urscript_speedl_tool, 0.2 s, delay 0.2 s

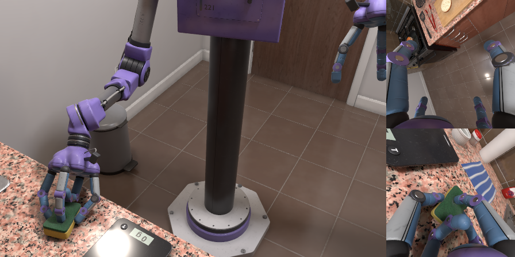R -326 823 645, -9 57 -82, -99 0 11, 51, tips 0 -34 180, 24 1 181, 2 37 181, 26 0 113. L 436 454 753, 7 81 -58, -95 24 21, 195, tips 0 110 179, 110 0 179, 0 -110 179, -110 0 179. Camera 842, 0 63 77, 100 0 0

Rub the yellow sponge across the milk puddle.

speedl(in_tool([-0.024, 0.086, -0.032, 0.00, 0.00, 0.00]), a=5) # right
rq_move(207) # right
set_thumb([0.000, 0.000, 0.000]) # right
set_index([0.000, 0.000, 0.000]) # right
set_middle([0.000, 0.000, 0.000]) # right
set_ring([0.000, 0.000, 0.000]) # right
speedl(in_tool([0.001, 0.001, 0.000, 0.00, 0.00, 0.00]), a=5) # left
rq_move(0) # left
set_thumb([0.000, 0.000, 0.000]) # left
set_index([0.000, 0.000, 0.000]) # left
set_middle([0.000, 0.000, 0.000]) # left
set_ring([0.000, 0.000, 0.000]) # left
